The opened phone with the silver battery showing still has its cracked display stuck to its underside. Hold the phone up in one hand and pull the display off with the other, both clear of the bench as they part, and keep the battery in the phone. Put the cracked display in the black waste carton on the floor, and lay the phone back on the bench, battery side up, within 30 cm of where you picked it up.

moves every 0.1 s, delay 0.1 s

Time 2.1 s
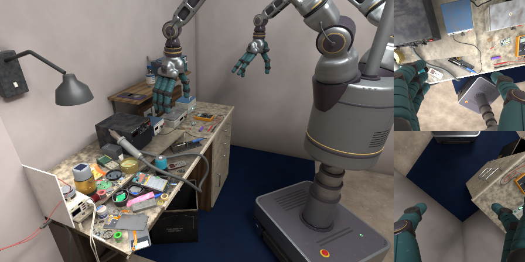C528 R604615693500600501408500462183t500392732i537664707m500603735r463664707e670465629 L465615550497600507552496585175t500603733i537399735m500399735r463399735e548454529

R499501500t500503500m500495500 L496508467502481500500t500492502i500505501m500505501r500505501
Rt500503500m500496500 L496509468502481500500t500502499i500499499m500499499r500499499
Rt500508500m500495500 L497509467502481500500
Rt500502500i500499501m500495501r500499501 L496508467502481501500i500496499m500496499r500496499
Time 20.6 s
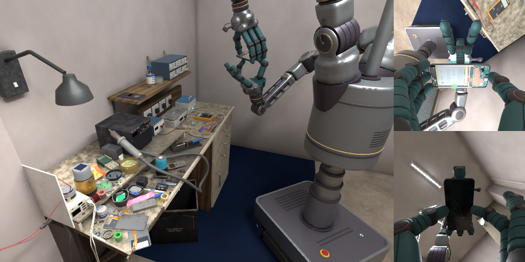C528 R571574605470405487413532464055t500458716i537628731m500542721r463628731e678586644 L568565604527596511462500592160t500595732i537409734m500407736r463409734e589423511

R498501499499500503500
R498500500499500503500t500500501
R498500500498500503500
R498501500m500501502
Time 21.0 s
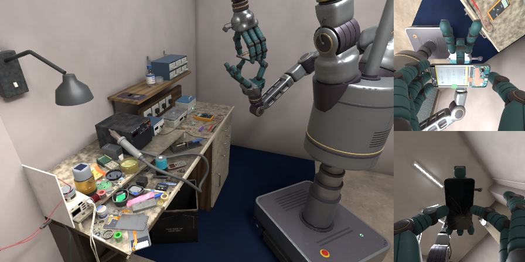C528 R571574605474404488412529463056t500458718i537628730m500542722r463629730e676588642 L568565604526596511462500592160t500595732i537409734m500407736r463409734e589423511

R498501499498500502500t500499501
R498501499498500503500
R497501499
R497501499499500503500m500502502
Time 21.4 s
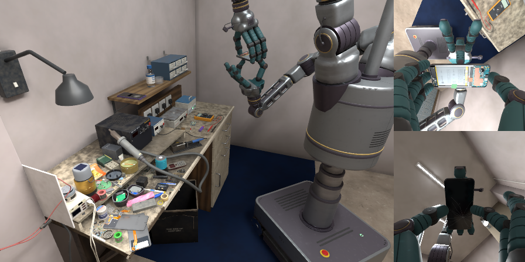C528 R571575605476403490411526463056t500457719i537628730m500541722r463629730e674590640 L568565604526596511462500592160t500595732i537409734m500407736r463409734e589423511

hold
R498501500498500503500
Rm500503502
R497501499499500502500m500503502
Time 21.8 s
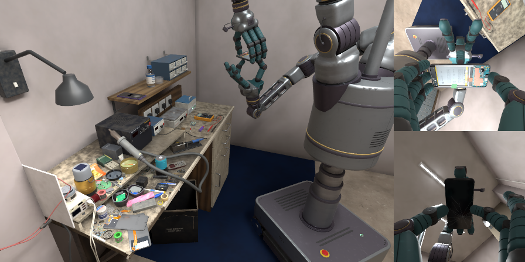C528 R571575605480402491410522462056t500456719i537629730m500541723r463629730e672591638 L568565604526596511462500592160t500595732i537409734m500407736r463409734e589423511

hold
Rm500504502
hold
hold
R499501500m500505502
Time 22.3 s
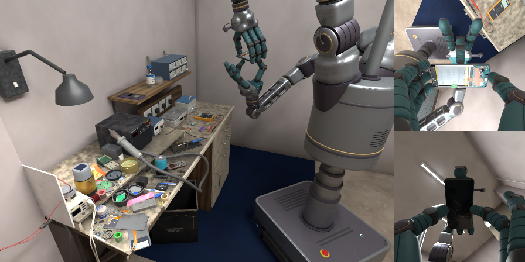C528 R571575604480402492410521462056t500457719i537629730m500541723r463629730e671592637 L568565604526596511462500592160t500595732i537409734m500407736r463409734e589423511

R499502500
Rm500505502
Rm500505502
hold
hold
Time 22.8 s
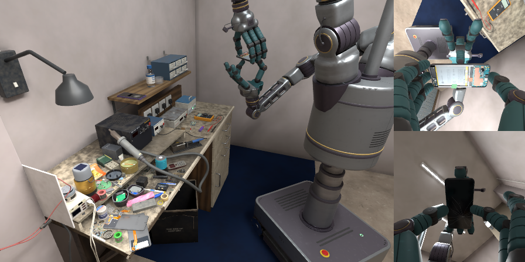C528 R571576604480402492410521462056t500457719i537629730m500541723r463629730e672593637 L568566604526596511462500592160t500595732i537409734m500407736r463409734e589423511

R498502500500500499500m500506501
R498503500
hold
Rt500499501i500513493m500499499r500513493
Ri500522487m500496498r500522487
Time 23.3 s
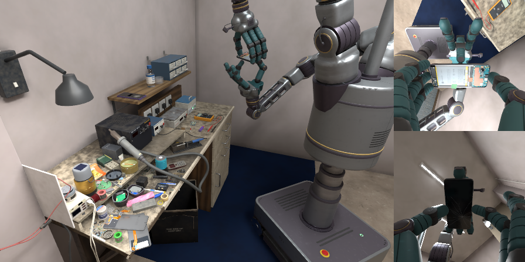C528 R571576605479402492410522462061t500457719i537629730m500546724r463629730e672593637 L569566604527596511462500592160t500595732i537409734m500407736r463409734e588423512

Rt500499500i500522487r500525485
Ri500520486r500521485
Rt500499499i500515488r500514489
R499503500i500511491r500507493
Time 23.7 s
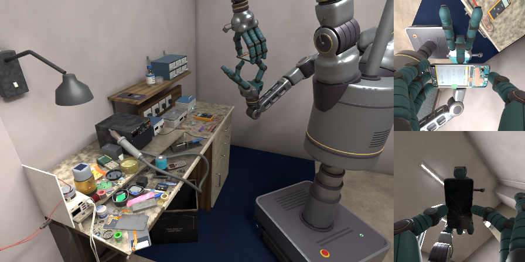C528 R571576604480402492410522462059t500455720i537652717m500543722r463655714e672593637 L569566604527596511462500592160t500595732i537409734m500407736r463409734e588423512

Rt500499500i500507494r500504496
R499503500r500506494
Rr500511490
Ri500501499 Lm500505500
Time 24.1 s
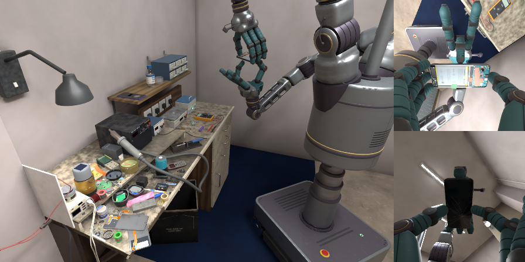C528 R571577605480402492410522462059t500455719i537663707m500543722r463655715e672593636 L568566604527596511462500592160t500595732i537409734m500407736r463409734e588423512

hold
R498501500501500499500r500506495
R499500500501500498500
R501499501501500497500r500502498
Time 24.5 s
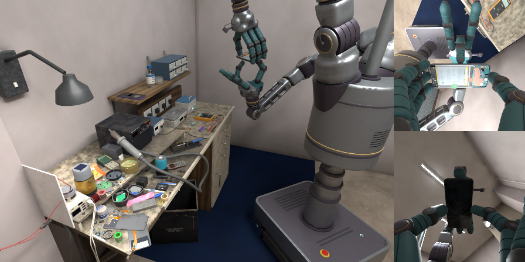C528 R571577604479403491410522462060t500454720i537664707m500543722r463663708e672593637 L568566604527596511462500592160t500595732i537409734m500407735r463409734e588423512

R501499501501500497500
R500499500502500497500r500499501
R499498499502500497500
R499497500
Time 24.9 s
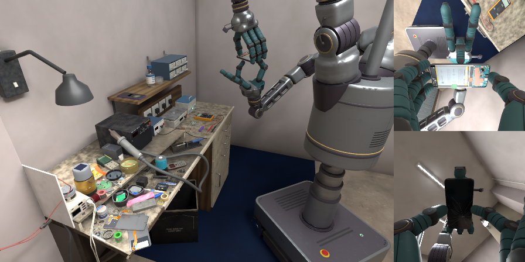C528 R571576605475404490411527463060t500454720i537664706m500543722r463665706e675590640 L569566604527596511462500592160t500595732i537409734m500407735r463409734e588423512

R498497500501499498500
R498497500501499498500
R498496500502500498500
hold
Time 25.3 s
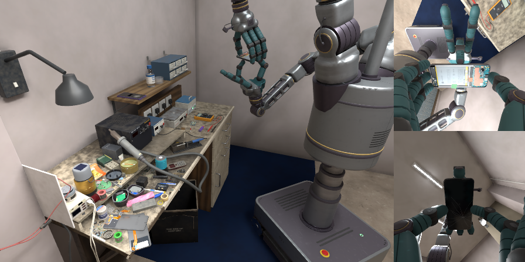C528 R571575604472405489412530463059t500455720i537664706m500542722r463664707e677588643 L568566604527596511462500592160t500595732i537409734m500407735r463409734e589423511

R498498500 L499502500
hold
hold
Rm500501501
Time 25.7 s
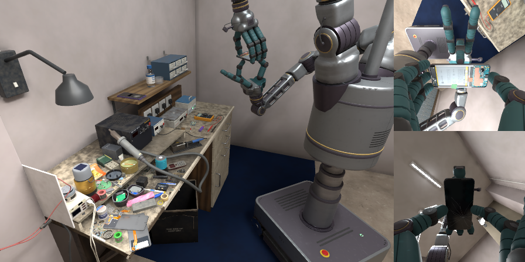C528 R571574604471405488413532464059t500455719i537664706m500542722r463664707e678587644 L568565604527596511462500592160t500595732i537409734m500407735r463409734e589423511

Rm500495490
hold
Rm500496494
Rt500505498i500497503m500497504r500498501
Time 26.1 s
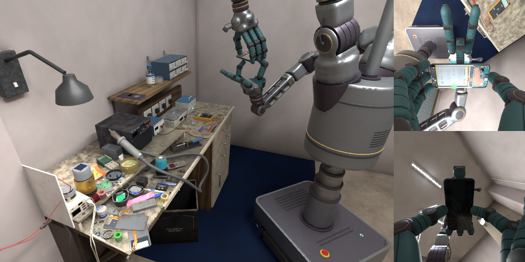C528 R571574604471405488412531463056t500455719i537664706m500539714r463664707e678587644 L568566604527596511462500592160t500595732i537409734m500407735r463409734e589423511

Ri500494505r500496503
Rt500506494i500492507m500496500r500496503
R498501500500500499500i500493506r500493506
Ri500495504m500497497r500493506
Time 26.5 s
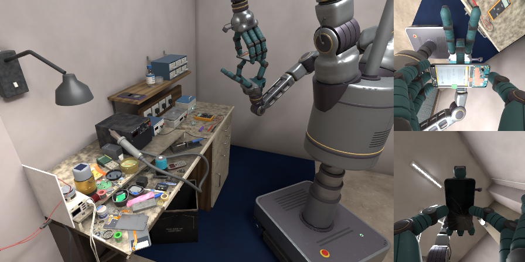C528 R571574604471405488412531463051t500457717i537660710m500537718r463661709e677587643 L568566604527596511462500592160t500595732i537409734m500407735r463409734e588423511

Rt500503498i500495504m500498499r500493506
Rt500504499i500495504m500498499r500494504
Rt500504499i500495504m500498499r500495504
Rt500505498i500495504m500497498r500495503
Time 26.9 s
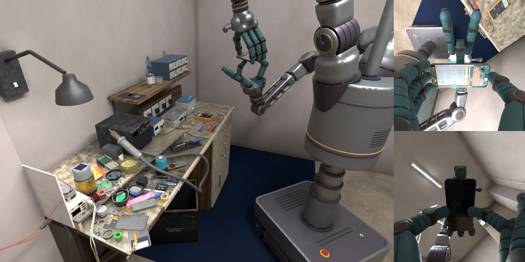C528 R571573605471405488412531463046t500459713i537653716m500533715r463653716e678587644 L568566604527596511462500592160t500595732i537409734m500407735r463409734e588423512

Rt500507496m500496497r500495503
R498503499t500506496i500499500m500498498r500498501
R498505500t500504496i500507495m500503500r500507495
R499508500t500501498i500514489m500508502r500515489
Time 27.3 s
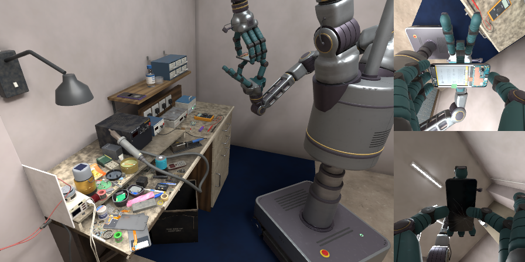C528 R571573605471405488412531463043t500459713i537648720m500529712r463647720e678586644 L568566603527596511462500592160t500595732i537409734m500407735r463409734e588423512

R499509500t500493509i500515488m500512509r500515488
Rt500496508r500511491 Lt500477502i500520502m500509501r500509501
R498503500t500493509i500505495 Lt500478501i500522502
Rt500500501
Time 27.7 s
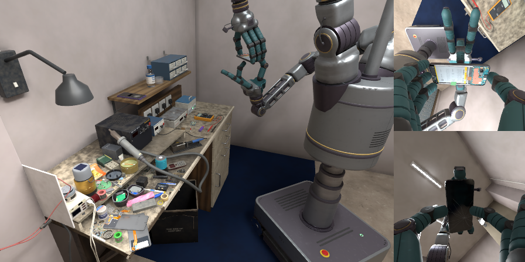C528 R572576605471405488412532464055t500456715i537661710m500539717r463661709e678588643 L568566604527596511462500592157t500593732i537407734m500408735r463420735e589423511

Rt500502498m500500501
Rt500506493i500505495
Rt500503494i500504496
Rt500504494 Lt500480501i500521502m500507501r500505500
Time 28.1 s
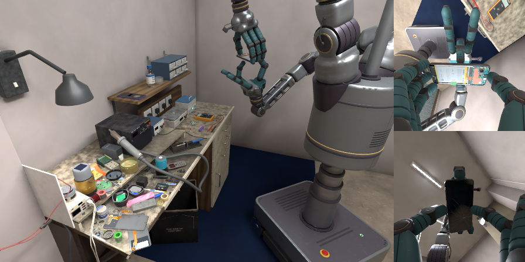C528 R572576605471405488412532463060t500454719i537659711m500542721r463665706e678588643 L568566604527596511462500592156t500593732i537407734m500409735r463420735e588423511

Lt500481501
Rt500502499i500504496 Lt500483501i500518501m500503500r500499499
Rt500502501i500504496 Lt500485501i500518502m500499500r500498500
Rt500503501 Lt500487501i500517502m500496499r500497500
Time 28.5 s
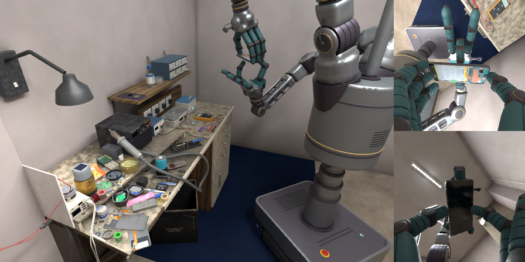C528 R572576605471405488412532463057t500457713i537658712m500542721r463665706e678588643 L568566604527596511462500592149t500591732i537406734m500414736r463425735e588423511

Ri500504496 Lt500490501i500516502m500496499r500497500
Rt500503500i500504496 Lt500492501i500515502m500496500r500497500
Rt500503500i500508493 Lt500493501m500500501r500497500
Rt500503500 L499501501500501500500t500494501i500514502r500497500
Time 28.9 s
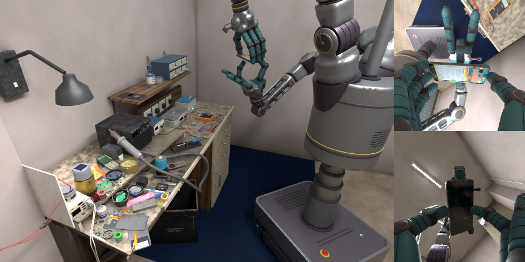C528 R572576605471405488412532464056t500458714i537655715m500542721r463665706e678588643 L568566604527596511462500592153t500592732i537405734m500410735r463422735e588423511

L499501502500504499500t500492501i500516502m500502500r500499500
Rt500503500i500506494 L499501504500508499500t500488501i500518502m500503500r500501500
L498502505500512498500t500485501i500520502m500504500r500503500
Ri500504496 L497502505500515498500t500485501m500504500
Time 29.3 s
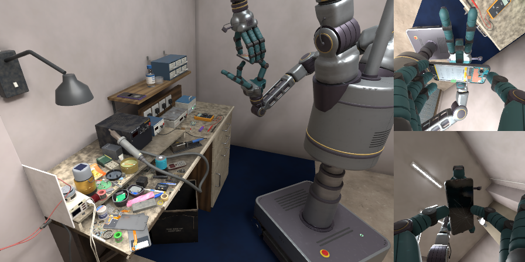C528 R572576605471405488412532463055t500459714i537661710m500542721r463665706e678588643 L568566604528596510467500594152t500592732i537406734m500412736r463420735e588423513

Rt500500501i500506494 L496502506500516498500t500485500i500509500m500505500
Rt500496503i500506494 L496503506500516498500t500506499i500492499m500501499r500493499
Ri500506494 L497503506500515499500
Rt500496503 L497502503500510499500
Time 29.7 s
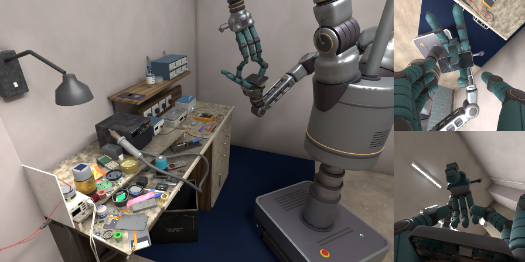C528 R571576605471405488413532463054t500460715i537660711m500542721r463665706e678588643 L568566606532595503489501599133t500578733i537423735m500416735r463422735e585425521

Rt500497502 L498501501500504500500t500505499
hold
L499501500500500500500
hold
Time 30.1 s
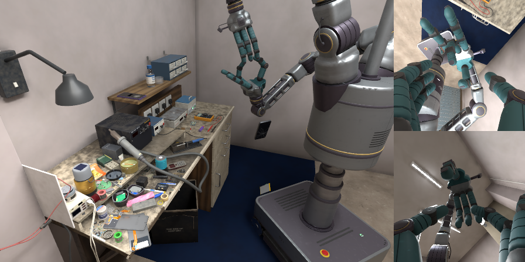C528 R571576605471405488413532463057t500456718i537659711m500542721r463665706e678588643 L567566607532595499498501600143t500587732i537415735m500415735r463416734e584426524

hold
hold
hold
hold
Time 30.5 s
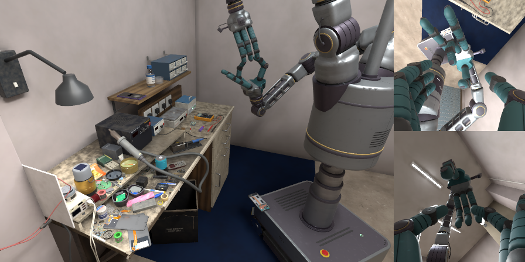C528 R571576605471405488412532463058t500456718i537659711m500542721r463665706e678588643 L567566607532595499498501600144t500587732i537415735m500415735r463415734e584426524

hold
R505510507498500504500 L488499494500505500500t500502500i500498500m500498500r500498500
R512519516497501507500 L477498487500511500500t500507500i500493500m500493500r500493500
R519521529497504507500 L467500481500516500500t500513500i500487500m500487500r500487500
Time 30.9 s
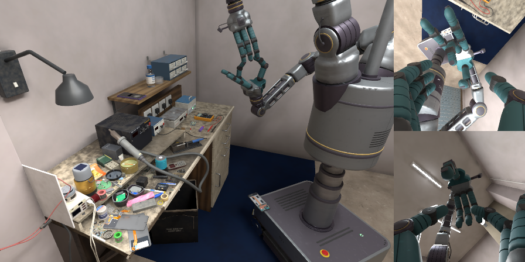C528 R572576606473405489412530463058t500456718i537659711m500542721r463665706e677589642 L566566606532595499501501600144t500588732i537415735m500415735r463415734e584426524

R523514540498507505500e519516499 L466505478500518500500t500512500i500485500m500485500r500485500
R526507548499510503500e529510507 L476516478501519501500t500512500r500489500
R527504549499511501500e532506511 L487528480502520502500t500509500
R526502549499512500500e532503512 L498539482502520503500t500506500
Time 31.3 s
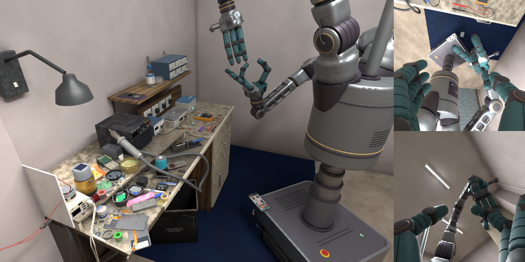C528 R582582621479403493407522470058t500456718i537659711m500542721r463665706e684596641 L554567598530595492525500597172t500600732i537400735m500400735r463400735e581428526

R526502549499511500500e531503511 L502544483502519504500t500501500
R527502549500511501500e530503509 L505546483503519505500
R529502547500511501500e530503507 L505546483504519505500t500499500
R532501545499511501500e531502507 L505545483504519504500
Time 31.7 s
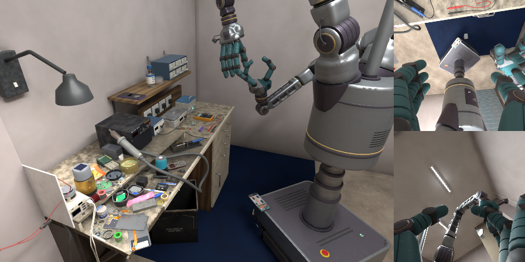C528 R593583641478403496404522485058t500456718i537659711m500542721r463665706e697596646 L554584591524596488552498585178t500604732i537399735m500399735r463399735e578430529

R533500543499511501500e537507503 L505545483504519504500
R535501542499511500500e541512500 L506545483504519504500
R537500541499510500500e539507501 L506544483504518505500
R540500539499510500500 L506545483504518504500
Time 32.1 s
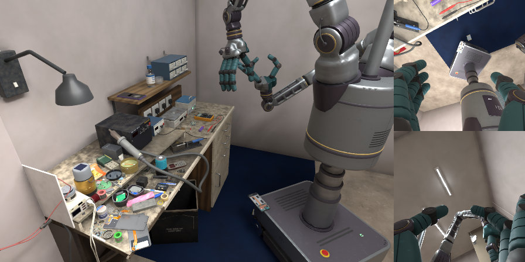C528 R607583659478402499402522500058t500456718i537659711m500542721r463665706e712598648 L557603584516598488574496567177t500604732i537399735m500399735r463398735e575432532

R540499537499510501500e538504500 L506545484504519504500
R541499536500510501500e539509496 L507545485504519504500
R542499535500510501500e536506496 L509545485503519504500
R542499536499510500500 L510545485503519503500
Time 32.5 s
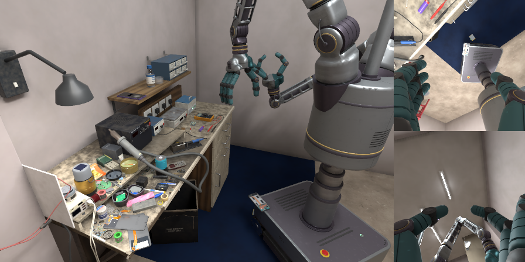C528 R622582673478402503403522512058t500456718i537659711m500542721r463665706e728600648 L559619578509599489589497546177t500604732i537399735m500399735r463398735e570437540

R539499535499509500500 L510544487503519502500
R532499528500508501500 L511544488503519502500
R523500520500506501500 L512544489503519502500
R512500511 L513541490502517502500
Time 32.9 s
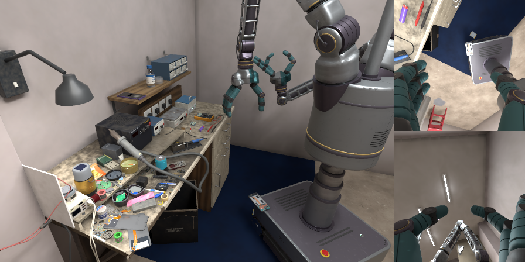C528 R641581689478403505406523526058t500456718i537659711m500542721r463665706e740598648 L564640572504600492599498516177t500604732i537399735m500399735r463398735e567446555

L513536492501515502500
L512534493501514502500
L512535493501516501500e538543573
L513538493501517501500e531549564
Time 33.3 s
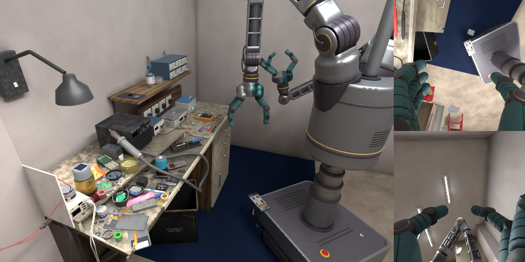C528 R644581692478403506407523529058t500456718i537659711m500542721r463665706e742598648 L570654569502600494600498494177t500604732i537399735m500399735r463398735e575459583

L516541493500518501500e525554556
L518544493500519502500e521558549
L519544494501519501500e516558540
L518543493501519501500e518559536
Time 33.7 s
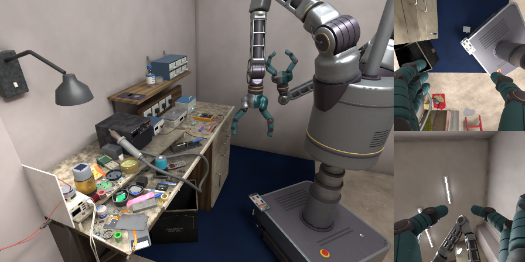C528 R644581691479402507407522529058t500456718i537659711m500542721r463665706e742598648 L577672566501600496594498466177t500604732i537399735m500399735r463398735e583480604

L519543494501519500500
L520544494501520500500
L521545493501520500500
R499501500 L520545493501520500500e545569527
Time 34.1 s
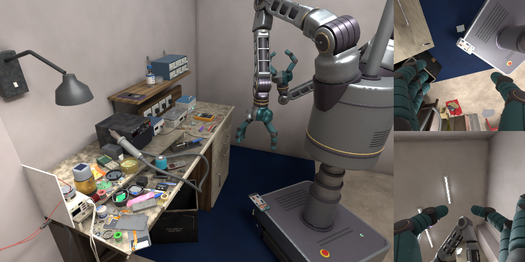C528 R644581691479402507407522529058t500456718i537659711m500542721r463665706e742598648 L586690564500600497580499441177t500604732i537399735m500399735r463398735e591505618

L520545493501519500500e548567522
L520545493501519500500
L521545493501520500500
L520544493501520500500e548558506
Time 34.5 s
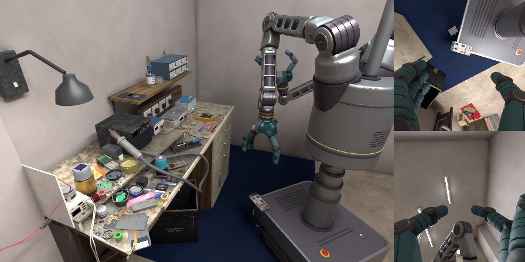C528 R644581692479402507407522529058t500456718i537659711m500542721r463665706e742598648 L594708561500600498560499420177t500604732i537399735m500399735r463398735e608533627

L517537495501516500500e543548502
L513527496501512500500
L507515498501506500500
hold
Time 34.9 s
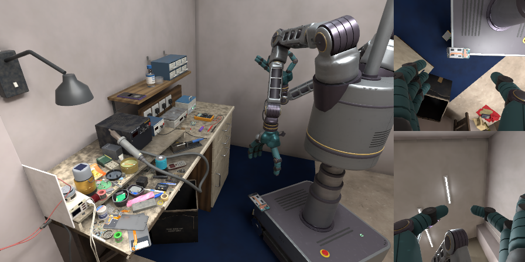C528 R644581691479402507407522529058t500456718i537659711m500542721r463665706e742598648 L602723558500600499539499408177t500604732i537399735m500399735r463398735e624553628

L499501500
L499501499500500500500
hold
R499503500 L499503500
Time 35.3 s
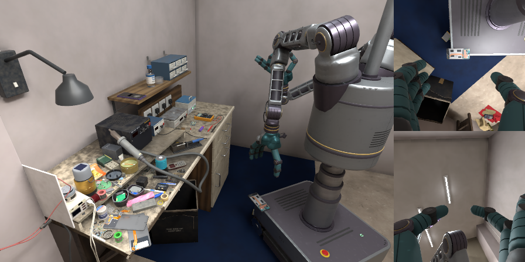C528 R644581691479402506407522529058t500456718i537659711m500542721r463665706e742598648 L602724558500600500538500407177t500604732i537399735m500399735r463398735e625555628

R498508500e499508500 L499507500e502506500
R498514500e500514500 L500514500e502512501
R499519500e501520500 L500519500e503518501
R499522500e500522499 L499523500e502521500
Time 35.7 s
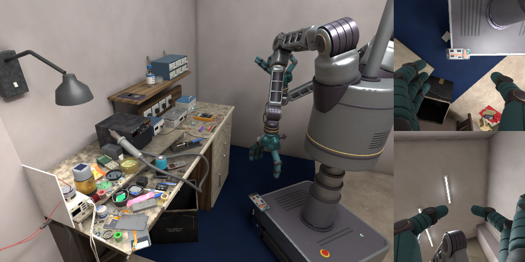C528 R644583691479402506407522529058t500456718i537659711m500542721r463665706e741601648 L602726558500600500538500407177t500604732i537399735m500399735r463398735e625558628

R499527500e497524498 L499527500e501525499
R498526500e498523499 L499526500e500524499
R499523500e500522500 L499523501e502521500
R499521500e501521500 L499521500e502520501
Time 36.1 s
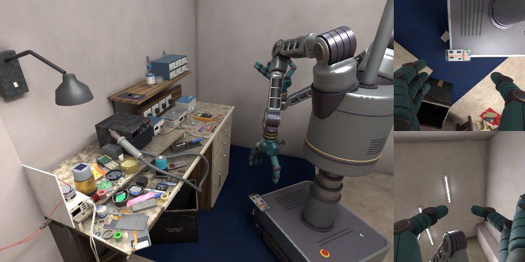C528 R644594692479402506407522529058t500456718i537659711m500542721r463665706e740610647 L602737558500600500538500407177t500604732i537399735m500399735r463398735e625567627

R499522500e500522500 L500522500e502521500
R499522500e501521500 L500522500e502520500
R499522500e500522500 L500522501e502521500
R499521500e501521500 L499522500e502520500
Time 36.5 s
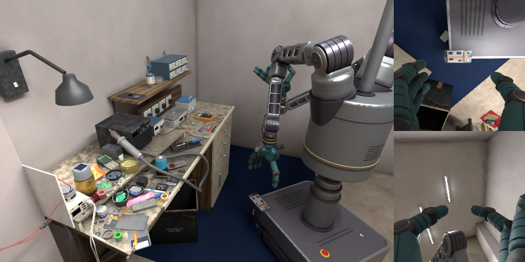C528 R644602692479402506407522529058t500456718i537659711m500542721r463665706e740619647 L602746558500600500538500407177t500604732i537399735m500399735r463398735e625576627

R499521500e501521500 L499521500e501520500
R499520500e501520500 L499520500e501519500
R499520500e501520500 L499520500e502519500
R499522500e500521500 L499522500e502521500
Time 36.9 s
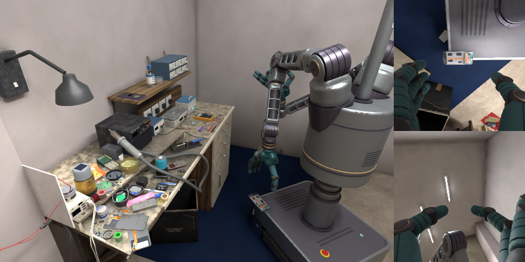C528 R644609692479402506407522529058t500456718i537659711m500542721r463665706e741627647 L602753558500600500538500407177t500604732i537399735m500399735r463398735e625584627

R499522499e500521500 L500522500e501520500
R499520499e501520500 L500521500e501519500
R499519500e500520500 L500520500e502519500
R499521500e500520500 L499521500e502519500
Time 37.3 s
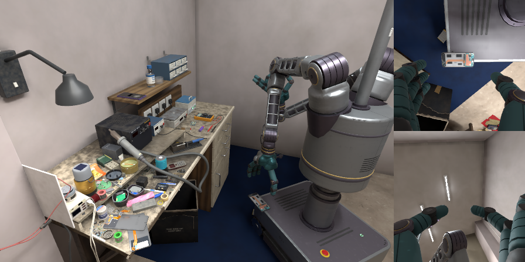C528 R644619691479402506407522529058t500456718i537659711m500542721r463665706e741636647 L602762558500600500538500407177t500604732i537399735m500399735r463398735e625592627

R498521500e500520500 L499521500e501519500
R499519500e501519501 L499519500e501518501
R499519500e501520501 L500519500e502518501
R499522500e501521500 L500522500e502520501
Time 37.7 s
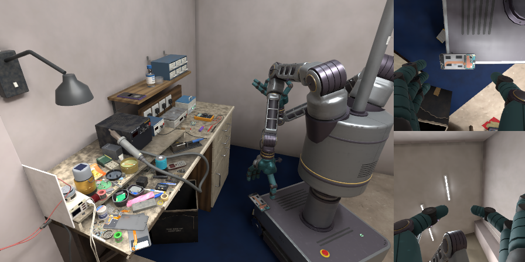C528 R644626691479402506407522529058t500456718i537659711m500542721r463665706e741643647 L602769558500600500538500407177t500604732i537399735m500399735r463398735e625600627

R499521500e501521500 L500521500e502520500
R499516500e503518501 L499517500e502516501
R499510500e503513502 L499510500e502510501
R499505500e502506501 L499506500
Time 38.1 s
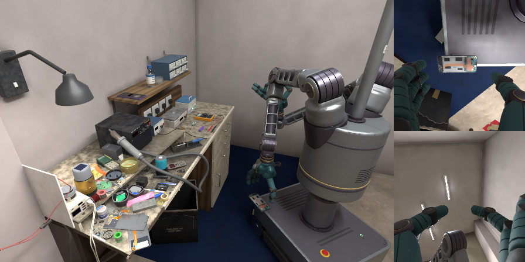C528 R644634691479402506407522529058t500456718i537659711m500542721r463665706e741652647 L602778558500600500538500407177t500604732i537399735m500399735r463398735e626608628

R499502500500500500500e500501501
hold
hold
hold
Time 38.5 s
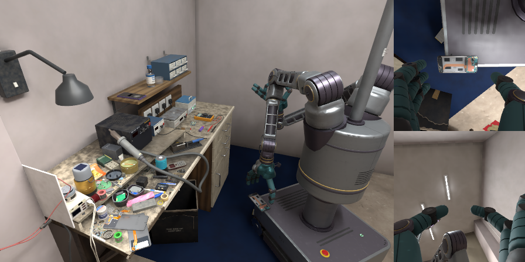C528 R644635691479402506407522529058t500456718i537659711m500542721r463665706e741653648 L602779558500600500538500407177t500604732i537399735m500399735r463398735e626609628

L499513501
L498526503
L498535504500499500500e498525494
L497533505501499500500e499526493
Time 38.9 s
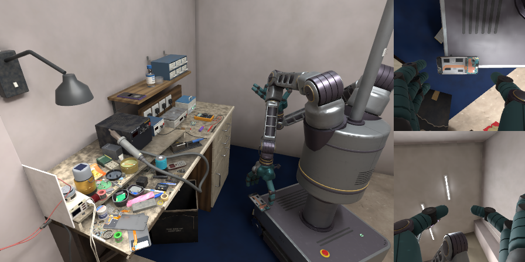C528 R644635691479402507407522529058t500456718i537659711m500542721r463665706e741653648 L602782558500600500538500407177t500604732i537399735m500399735r463398735e625613627

L498527503e500520495
L498521503e502516496
L499516501e503512497
L499513500
